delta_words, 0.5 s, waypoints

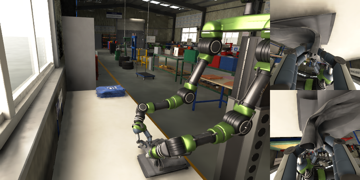R 91 632 956, 41 74 -54, 83 -5 56, 0, tips 0 -8 142, 12 10 145, -12 9 145. L 128 632 847, 0 74 68, -100 5 -5, 0, tips 0 7 141, 12 -10 145, -12 -9 144. Base. Camera 746, 1 28 96, 100 -3 0

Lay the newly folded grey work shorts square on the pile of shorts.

R left 7 down 11 near 2 tipaway 1 tipright 2 close 1t500522487i500481491m500480490 L left 7 down 11 near 3 tipaway 1 tipright 2t500478486i500520490m500519490 B500500500
